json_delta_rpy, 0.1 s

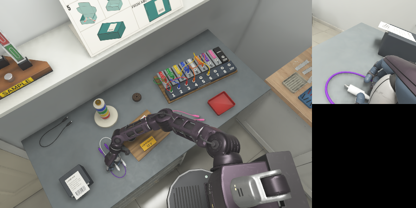R 531 -208 11, -20 32 -93, 85 52 0, 12, tips 15 22 90, 14 57 91, 6 37 62, -8 34 55, -18 32 50. Base. Camera 316 24 1261, -2 -42 -91, -100 9 -2

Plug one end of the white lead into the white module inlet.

{"arm": {"position": {"x": -0.1, "y": 0.1, "z": -2.8}}}
